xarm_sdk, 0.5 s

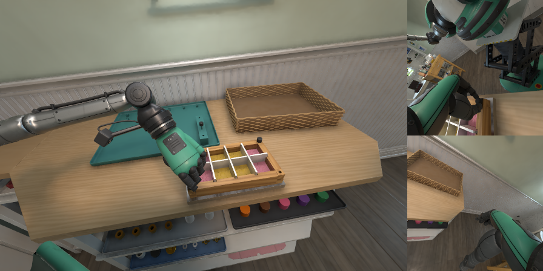R 444 -358 293, 0 0 -100, 100 0 0, 96, tips 15 -12 123, 21 106 124, 4 106 125, -13 107 122, -28 104 102. L 340 170 70, 10 -13 -99, 49 87 -7, 3, tips 15 -35 124, 16 -60 125, 6 -45 63, -10 -43 55, -22 -42 51. Base. Head 23 29. Camera 169 36 385, 70 35 -63, 39 -92 -8
right.set_servo_cartesian([443.5, -358.2, 293.1, 180.0, -0.2, 90.0])
right.set_gripper_position(850)
right.move_thumb(15.0, -12.0, 123.1)
right.move_index(21.1, 105.7, 124.2)
right.move_middle(4.0, 106.3, 125.3)
right.move_ring(-12.5, 106.7, 121.6)
right.move_little(-28.1, 104.4, 102.2)
left.set_servo_cartesian([340.4, 169.9, 69.9, -176.0, 8.7, 151.2])
left.set_gripper_position(25)
left.move_thumb(14.9, -34.6, 124.1)
left.move_index(16.0, -59.6, 125.2)
left.move_middle(6.4, -45.3, 63.0)
left.move_ring(-10.4, -43.4, 55.4)
left.move_little(-22.0, -41.6, 50.5)
base.move(0.0, 0.0, 0.0)
head.move(23.4, 28.8)

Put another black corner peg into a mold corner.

right.set_servo_cartesian([443.7, -358.1, 293.1, 180.0, -0.2, 90.0])
left.set_servo_cartesian([340.3, 169.8, 69.1, -176.0, 8.7, 151.2])
left.set_gripper_position(82)
left.move_thumb(14.9, -28.8, 124.1)
left.move_index(15.1, -64.8, 125.5)
left.move_middle(6.4, -44.8, 63.1)
left.move_ring(-10.6, -43.7, 55.2)
left.move_little(-21.4, -41.1, 50.9)
base.move(0.2, -0.1, 0.0)
head.move(23.6, 28.8)
